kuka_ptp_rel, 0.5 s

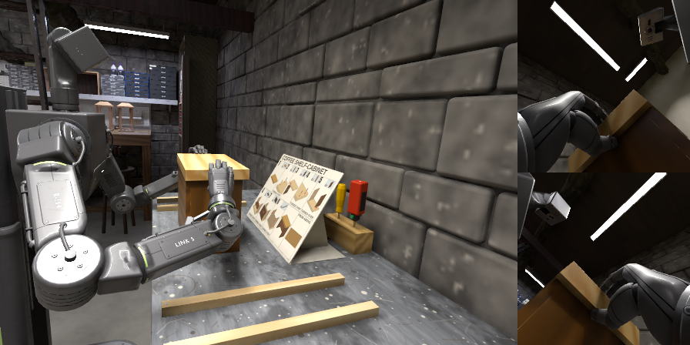R joints 17 54 -24 103 6 63 72, 435 -176 247, 12 99 0, -2 0 100, 24, tips 12 20 104, 18 56 105, 3 56 105, -11 57 103, -23 52 92. L joints 11 21 5 105 144 -69 -73, 435 151 247, 12 -99 1, 1 0 -100, 24, tips 12 -19 105, 17 -56 106, 3 -56 106, -10 -56 103, -24 -51 92. Torso joints 641. Base. Camera 285 -950 406, 34 92 -19, 94 -33 5

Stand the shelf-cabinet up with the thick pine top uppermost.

R: PTP_REL {A1 -0.11, A2 0.36, A3 0.28, A4 0.13, A5 0.28, A6 0.06, A7 0.15}
R: GRIP(31.0)
R: SET_thumb({thumb_x -4.3, thumb_y -37.2, thumb_z 14.0})
R: SET_index({index_x 0.7, index_y 19.3, index_z 5.1})
R: SET_middle({middle_x -0.8, middle_y 14.8, middle_z 5.0})
R: SET_ring({ring_x -0.6, ring_y 8.3, ring_z 1.7})
R: SET_little({little_x 0.1, little_y 3.2, little_z 0.0})
L: PTP_REL {A1 -0.01, A2 0.12, A3 0.16, A4 0.36, A5 0.02, A6 0.22, A7 0.34}
L: GRIP(31.1)
L: SET_thumb({thumb_x -5.2, thumb_y 39.4, thumb_z 15.1})
L: SET_index({index_x 0.3, index_y -23.9, index_z 7.3})
L: SET_middle({middle_x -0.7, middle_y -16.5, middle_z 4.6})
L: SET_ring({ring_x -1.0, ring_y -10.7, ring_z 2.3})
L: SET_little({little_x 0.0, little_y -3.2, little_z 0.0})
